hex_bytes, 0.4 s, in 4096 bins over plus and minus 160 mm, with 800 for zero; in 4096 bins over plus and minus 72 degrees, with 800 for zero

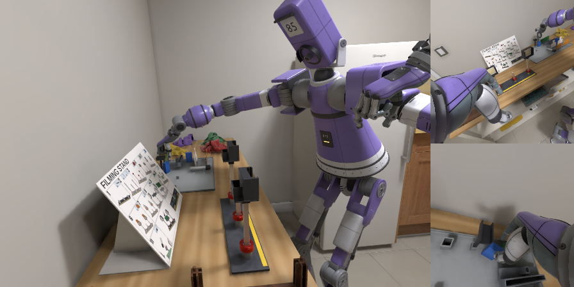R -307 392 1253, 0 100 0, -92 0 39, 18, tips 15 24 124, 15 69 125, 6 43 75, -10 40 66. L 381 120 569, 1 97 25, 100 0 -6, 29, tips 15 -16 124, 15 -78 125, 7 -43 74, -10 -40 66. Base. Camera 1283, -2 25 97, 100 6 0

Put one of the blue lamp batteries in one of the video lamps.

7FF80084A800800800D0E800800800800800800800800800800800800800800800800800800B17800800800800800800800800800800800800800800800
